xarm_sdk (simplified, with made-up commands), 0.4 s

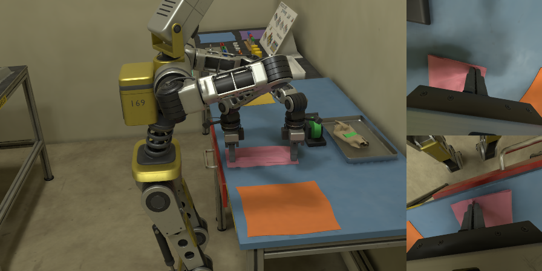R 233 -21 895, 2 0 -100, 8 100 0, 2. L 448 -52 895, -1 1 -100, -7 -100 0, 2. Base. Camera 67 -1479 1713, 4 90 -44, 100 -7 -6
right.set_servo_cartesian([233.0, -21.3, 894.7, 179.9, 1.0, 175.7])
right.set_gripper_position(18)
left.set_servo_cartesian([448.1, -52.2, 895.4, -179.7, 0.5, -4.2])
left.set_gripper_position(12)
base.move(0.0, 0.0, 0.0)

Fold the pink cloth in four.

right.set_servo_cartesian([232.1, -27.2, 893.8, 179.9, 1.0, 175.7])
right.set_gripper_position(120)
left.set_servo_cartesian([448.0, -55.8, 894.0, -179.8, 1.0, -4.2])
left.set_gripper_position(128)
